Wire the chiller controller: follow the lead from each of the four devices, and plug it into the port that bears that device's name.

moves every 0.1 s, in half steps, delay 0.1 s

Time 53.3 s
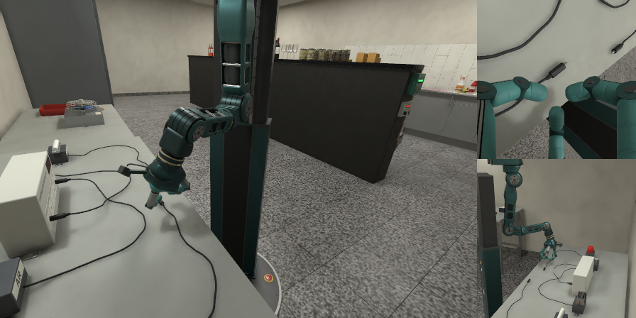C525 R451594388471582550535461585024t500480637i518510636m483510637e500539434

hold
R500502500499500502500
hold
hold
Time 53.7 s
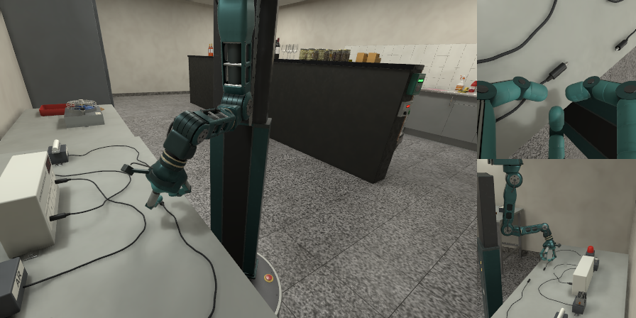C525 R451595389470582548539465585024t500480637i518510636m483510637e501539436

R493508508
R489516516
R485524521
R486530520498500499500
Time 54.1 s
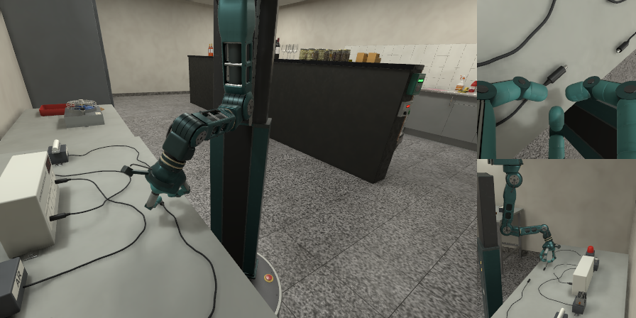C525 R449597391470582548539465585024t500480637i518510636m483510637e502539437

R489532516
R491530511
R493526508
R496522505
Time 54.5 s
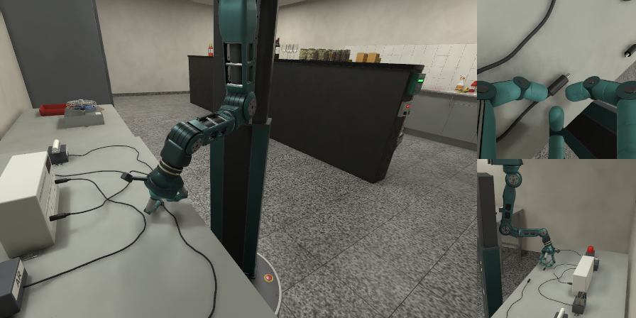C525 R447604394470583548539465585024t500480637i518510636m483510637e504538437

R499518502
R500516500
hold
Rt500497502
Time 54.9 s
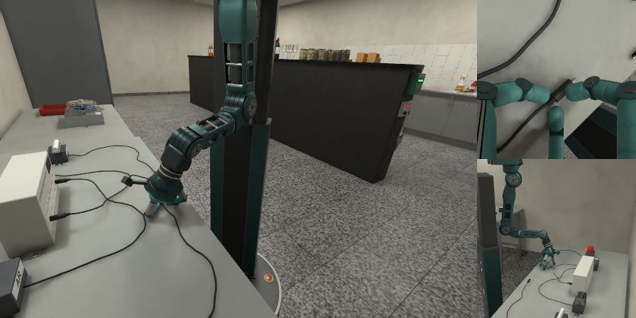C525 R446607394469583547539466586022t500483634i518510636m483510637e504538437

Rt500496503
hold
Rt500500503i498499500m503498500
Rt500503502i496498500m505497500
Rt500504502
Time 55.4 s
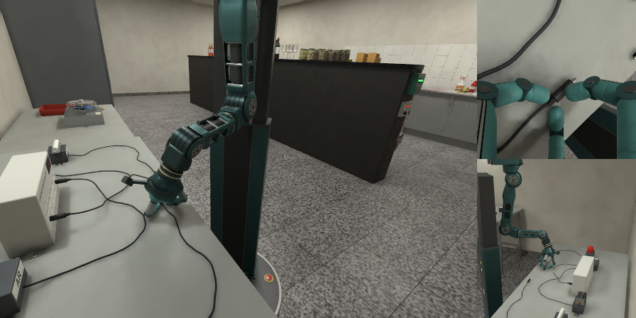C525 R446607394469583546539467586022t500483635i517510636m483510637e504538437

R502510504505500497500t500504501i496498500m505497500
R502508507t500504501i496497500m505497500
Rt500503501i496498500m505497500
Rt500503501i496497500m505497500
